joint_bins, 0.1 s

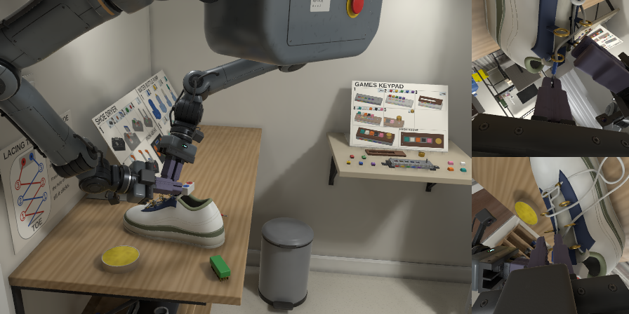R joints 49 23 -86 81 -55 -1 135, 363 28 147, -25 53 -81, -5 -84 -54, 13. L joints 55 39 -120 86 -2 40 -13, 302 45 161, -25 -91 -34, 61 -42 67, 2. Torso joints 645. Base. Camera -542 642 648, 68 -64 -36, -68 -73 3

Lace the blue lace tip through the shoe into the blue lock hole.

128 132 127 130 133 131 115 43 129 129 128 130 128 127 128 4 128 128 128 128
